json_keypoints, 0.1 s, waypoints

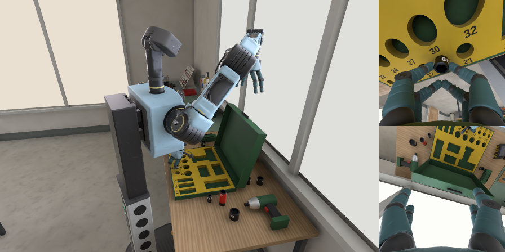R 491 -74 533, 0 0 -100, 0 100 0, 112, tips 19 -66 131, 19 66 131, -19 66 131, -19 -66 131. L 170 140 51, -20 24 -95, -74 -67 -1, 22, tips 19 18 130, 19 -20 131, -19 -6 126, -19 6 126. Base. Camera -221 -790 812, 42 79 -45, 88 -48 -1
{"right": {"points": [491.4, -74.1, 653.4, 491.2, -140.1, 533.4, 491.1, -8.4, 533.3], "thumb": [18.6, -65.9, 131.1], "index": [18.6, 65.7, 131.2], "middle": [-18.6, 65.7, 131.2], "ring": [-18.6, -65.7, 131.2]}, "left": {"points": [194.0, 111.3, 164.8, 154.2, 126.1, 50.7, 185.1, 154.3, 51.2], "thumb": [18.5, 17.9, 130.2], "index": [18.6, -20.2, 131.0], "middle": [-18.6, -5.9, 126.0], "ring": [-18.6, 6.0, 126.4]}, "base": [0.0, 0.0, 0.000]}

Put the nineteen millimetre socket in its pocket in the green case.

{"right": {"points": [491.2, -74.6, 653.4, 491.1, -140.5, 533.5, 491.0, -8.8, 533.4]}, "left": {"points": [194.9, 112.7, 163.6, 159.6, 131.7, 49.7, 179.8, 150.1, 49.7], "thumb": [18.5, 5.5, 125.5], "index": [18.6, 2.5, 121.6], "middle": [-18.6, -0.3, 123.4], "ring": [-18.6, -0.9, 123.2]}, "base": [0.6, -0.1, 0.000]}
